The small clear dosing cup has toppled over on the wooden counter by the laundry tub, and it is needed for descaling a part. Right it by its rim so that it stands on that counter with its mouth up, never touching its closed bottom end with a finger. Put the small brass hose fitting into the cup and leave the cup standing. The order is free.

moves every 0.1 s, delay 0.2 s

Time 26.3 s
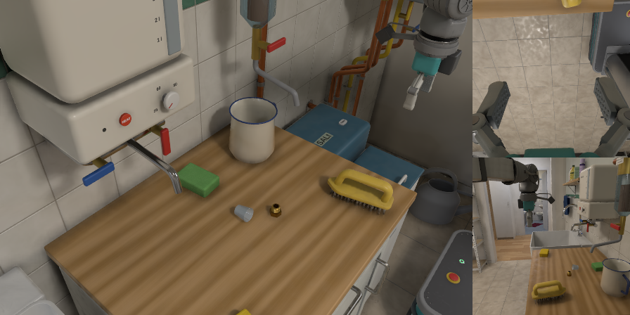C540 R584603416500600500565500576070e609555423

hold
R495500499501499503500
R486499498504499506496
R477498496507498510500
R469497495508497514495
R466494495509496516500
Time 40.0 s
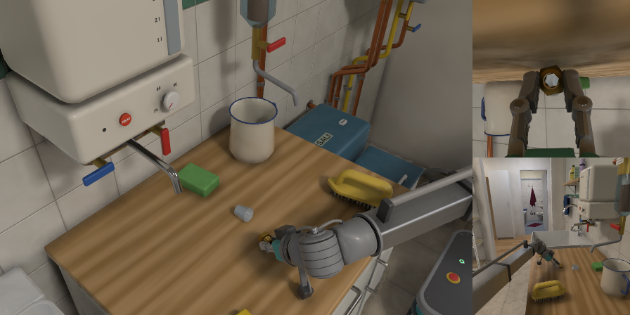C540 R520684397462566565413499451019e562652376

hold
R500500500500500500531
hold
hold
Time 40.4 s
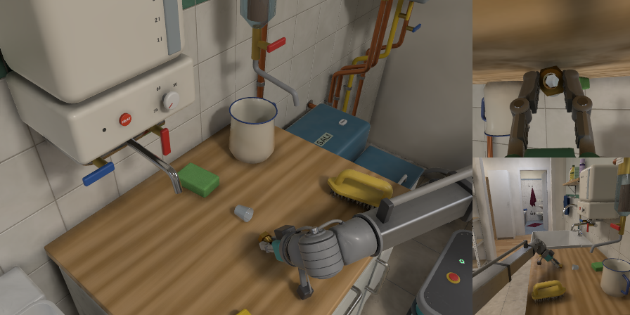C540 R520684397463566565413499451019e562652376

hold
hold
hold
hold
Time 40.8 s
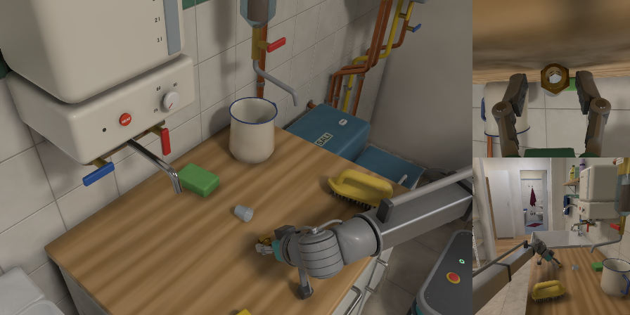C540 R520684397463566565413499451046e562652376

R501496498503500502500
R503491495506500504500
R503487496509499505500
R501483501511496506504
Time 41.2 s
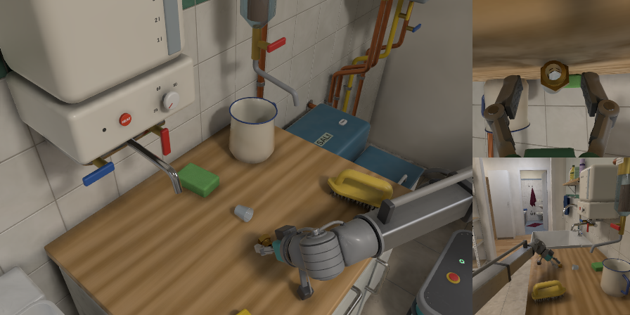C540 R520683396461564567413499451050e562652375

R497484512509491506500
R492488524506485504506
R489493531504482502500
R490496529502483501500
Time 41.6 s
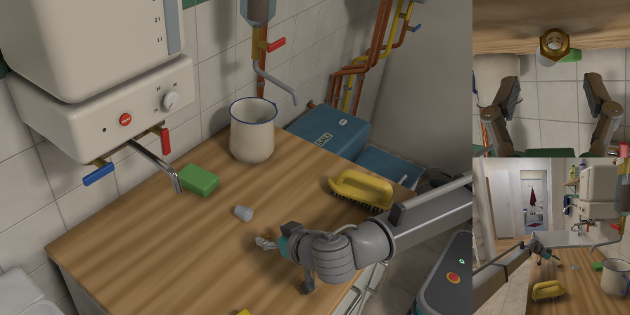C540 R520677399450551570418500442055e567652374

R491497525500485501500
R492499520500488501500
R495499513500493500500
R498500504500497500500
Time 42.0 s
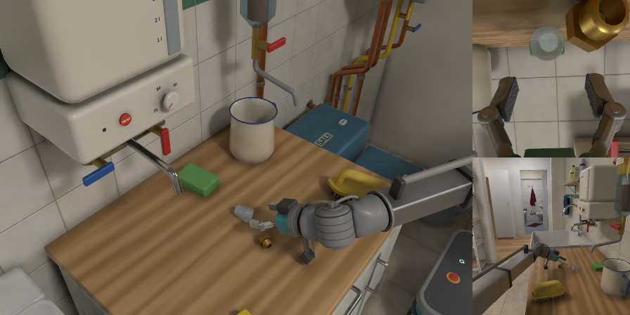C540 R516676410435548559433500426057e572652391

hold
R501500500
R500500500500500500496
R496504503499501498500
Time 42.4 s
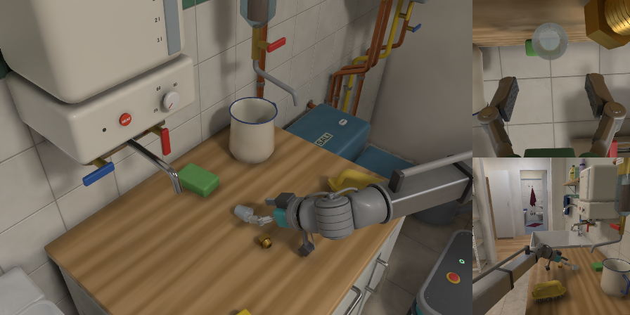C540 R515675413431548554438500421057e572652396

R490509506497503495496
R488513508495504493500
R490515508494502493500
R493513506494501493500
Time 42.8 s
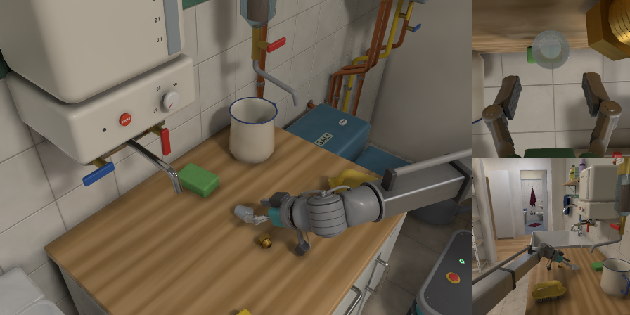C540 R512678415435553554436501423052e569652397

R496511504495500494500
R498507501496500496500
R499503500498500498500
hold
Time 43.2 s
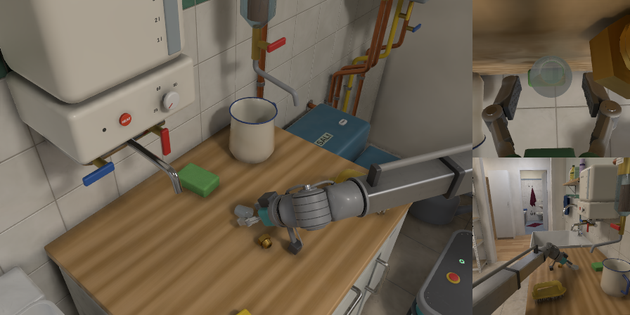C540 R509683417441563550435500424052e563652400

hold
R500500500500500500481
hold
hold
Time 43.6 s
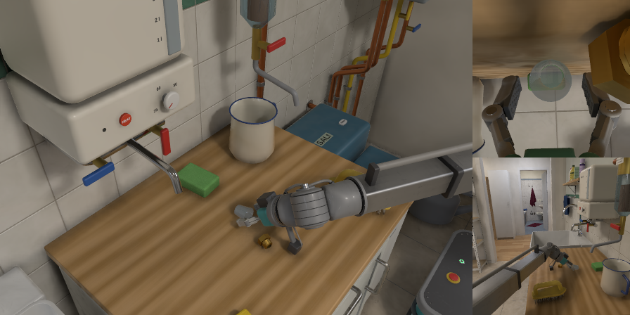C540 R509684417442565550435500424052e562652401

hold
hold
R500500500500500500497
hold
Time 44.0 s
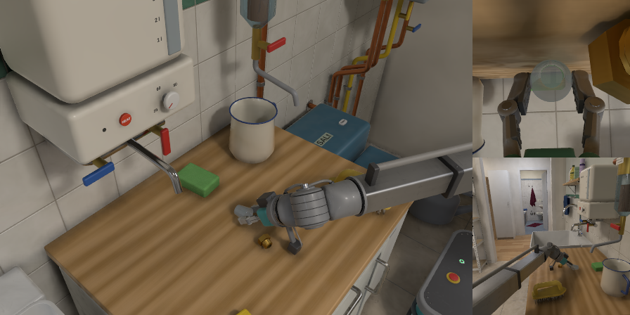C540 R509684417442565550435500424035e562652401

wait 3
R500499500
R500494500e501494500
R501485500e500485500
R501477500e501479500
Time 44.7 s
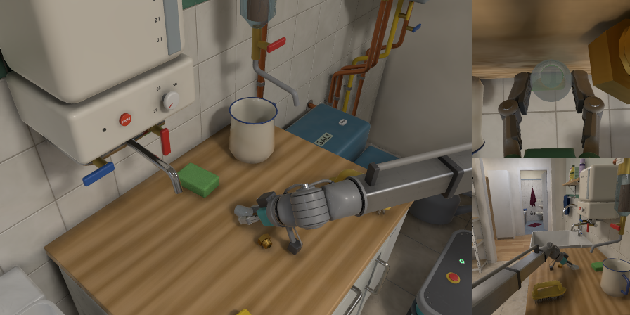C540 R509684417442564550435500424034e562652401

R500475500e501478499
R500476500e500478500
R500481500e500481500
R500489500e500489500
